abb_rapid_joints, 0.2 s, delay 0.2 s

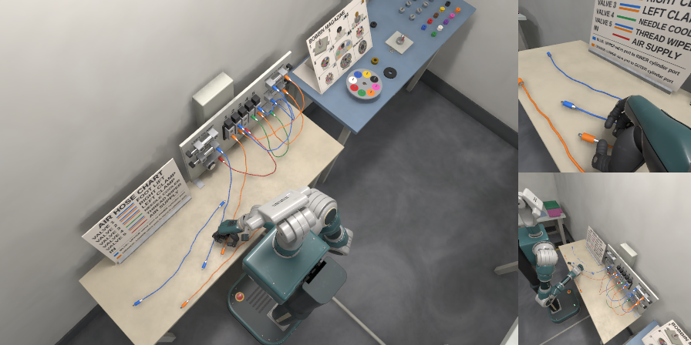R joints -24 14 -22 118 32 -54 0, 278 41 34, -22 44 -87, 90 44 0, 10, tips 18 29 106, 18 65 108, 7 44 74, -10 40 66, -21 39 60. Torso joints 783. Base. Camera -30 269 1702, 23 -31 -92, -73 -68 4
MoveAbsJ [-23.8,13.6,-22.0,118.0,31.8,-54.1,0.4], vmax, fine, tool0;
g_MoveTo 9.9;
Set_thumb [18.0,29.4,106.3];
Set_index [17.7,64.7,107.6];
Set_middle [6.5,43.8,73.7];
Set_ring [-9.7,40.5,65.7];
Set_little [-21.1,38.7,59.8];
Set_torso [782.9];
Set_base [0.0,0.0,0.0];

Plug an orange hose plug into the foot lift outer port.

MoveAbsJ [-23.9,12.7,-23.0,116.1,30.9,-52.5,-0.2], vmax, fine, tool0;
g_MoveTo 10.3;
Set_thumb [18.1,29.1,106.6];
Set_index [17.6,63.8,107.4];
Set_middle [6.5,43.9,73.9];
Set_ring [-9.7,40.5,65.5];
Set_little [-20.9,38.6,59.8];
Set_base [-0.1,0.0,0.0];
